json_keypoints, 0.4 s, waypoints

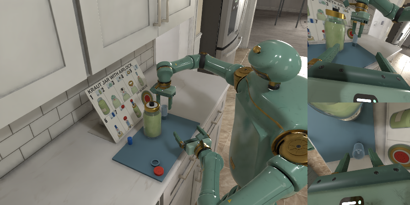R 436 -337 1012, 0 0 -100, 86 -50 0, 56. L 340 -121 1011, 34 -94 0, -94 -34 0, 110. Base. Camera 493 724 1730, 0 -84 -55, -100 1 -2
{"right": {"points": [435.9, -337.6, 1132.0, 402.9, -318.1, 1012.0, 469.0, -356.4, 1011.9]}, "left": {"points": [298.7, -8.5, 1010.3, 278.4, -143.5, 1010.3, 400.6, -99.2, 1010.8]}, "base": [0.0, 0.0, 0.000]}

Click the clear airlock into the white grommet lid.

{"right": {"points": [436.2, -337.9, 1102.4, 403.5, -318.4, 982.4, 469.5, -356.8, 982.4]}, "left": {"points": [298.6, -8.6, 1010.4, 278.3, -143.5, 1010.5, 400.6, -99.3, 1011.0]}}
